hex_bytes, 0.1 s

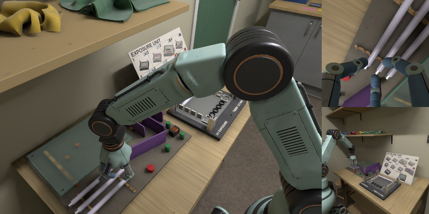R -125 609 364, 1 100 0, -78 1 63, 32, tips 0 -24 147, 21 12 146, -21 12 147. Base. Camera 690, 1 66 75, 100 -2 0

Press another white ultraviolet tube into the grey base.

8BB803832800800800C6C800800800800800800800800800800800800
